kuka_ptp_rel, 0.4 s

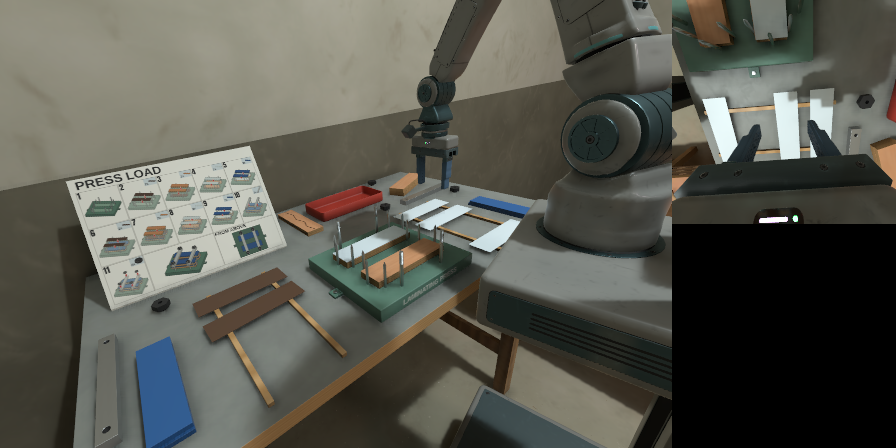R joints 31 21 10 128 -6 32 -94, 413 -144 136, 0 1 -100, 98 -22 0, 66. Torso joints 585. Base. Camera 61 612 404, 63 -65 -42, -75 -66 -10

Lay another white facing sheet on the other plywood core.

PTP_REL {A1 7.82, A2 6.58, A3 -1.79, A4 -3.44, A5 -1.09, A6 -3.11, A7 -8.72}
